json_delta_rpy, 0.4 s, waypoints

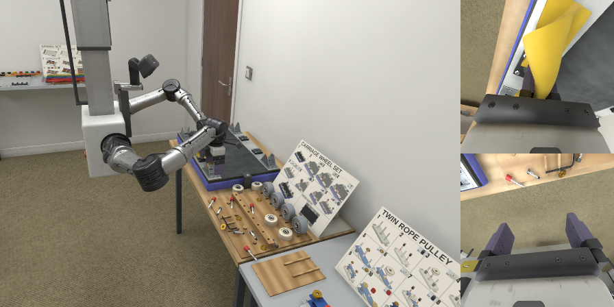R 407 -448 260, 0 0 -100, 0 -100 0, 94. L 498 -52 93, -1 0 -100, 94 35 -1, 13. Base. Camera -21 -1539 932, 37 81 -46, 92 -38 7

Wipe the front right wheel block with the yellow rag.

{"right": {"position": {"x": -0.3, "y": 0.2, "z": -0.1}}, "left": {"position": {"x": -21.7, "y": 4.4, "z": -1.0}, "rotation": {"roll": 0.1, "pitch": 0.0, "yaw": 0.0}, "grip": 0.06}}
